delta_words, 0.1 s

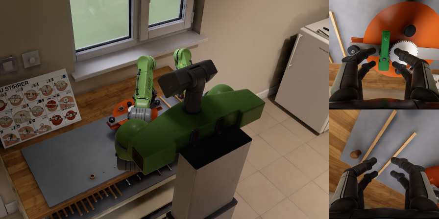R 162 1245 1588, 0 100 0, -28 0 -96, 30, tips 19 -23 147, 18 23 147, -18 23 147, -18 -23 147. L -27 1196 1428, -1 100 3, -80 1 -60, 40, tips 18 29 147, 18 -26 147, -18 -28 148, -18 28 147. Base. Camera 1367, 4 65 76, 100 -7 0

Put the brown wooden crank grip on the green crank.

R right 0i500500500m500500500r500500500 L close 3t500498500i500500500m500502499r500498499 B500500500
